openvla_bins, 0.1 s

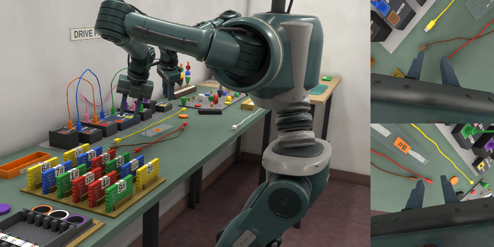R -67 -112 1622, -4 79 61, -46 -56 69, 34. L -185 -34 1383, -27 86 43, 96 20 20, 34. Base. Camera 1282, 4 -96 -28

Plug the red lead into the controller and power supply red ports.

135 131 134 134 121 108 78 133 130 128 118 142 129 78 128 128 128
